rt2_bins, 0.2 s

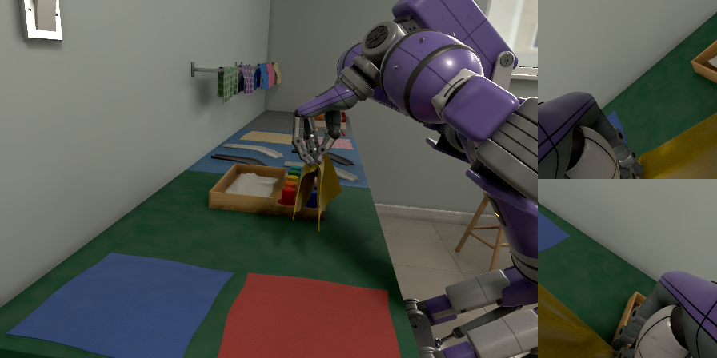R 473 44 194, 2 5 -100, 100 1 2, 0, tips 15 35 123, 21 47 125, 4 44 123, -12 47 122. L 477 236 214, 2 5 -100, -100 7 -2, 0, tips 15 -37 122, 21 -43 123, 4 -48 126, -13 -47 122. Base. Camera 460 949 385, 13 -95 -29, -99 -15 6

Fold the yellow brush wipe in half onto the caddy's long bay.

0 138 109 132 134 128 128 255 128 128 128 128 128 128 128 128 128 128 128 128 138 109 136 131 127 128 255 128 128 128 128 128 128 128 128 128 128 128 128 128 128 128
